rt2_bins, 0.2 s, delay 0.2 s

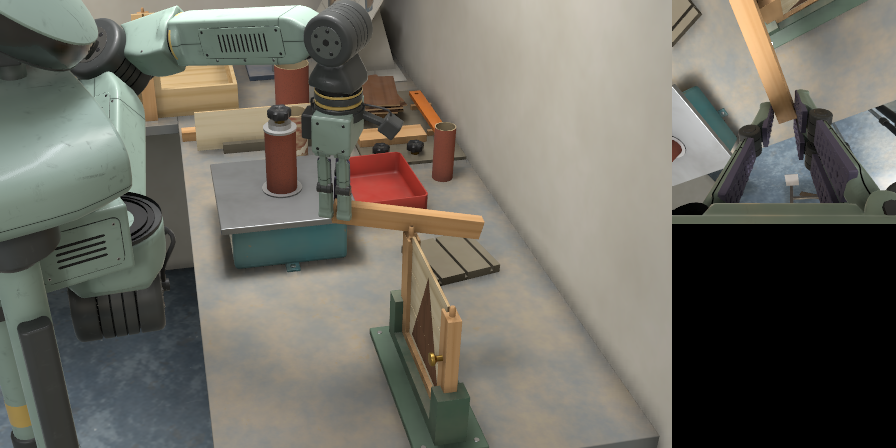R 556 16 260, 1 3 -100, -71 -70 -3, 21. Base. Camera -9 -918 889, 44 73 -52, 86 -52 0

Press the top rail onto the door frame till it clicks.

0 128 128 128 127 129 153 255 128 128 128
